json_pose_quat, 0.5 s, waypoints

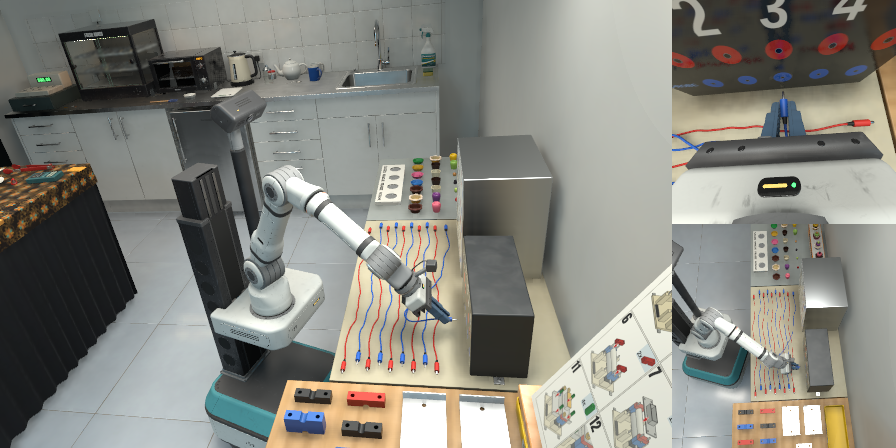R 717 -105 57, 63 20 -75, 30 -95 0, 11. Base. Camera 998 -1059 909, -45 75 -49, 88 46 -11
{"arm": {"position": [0.717, -0.105, 0.057], "rotation": [0.053, -0.925, -0.144, -0.347], "gripper": 0.011}, "base": [0.000, 0.000, 0.000]}

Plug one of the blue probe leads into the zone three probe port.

{"arm": {"position": [0.737, -0.100, 0.058], "rotation": [0.056, -0.927, -0.143, -0.342], "gripper": 0.000}}
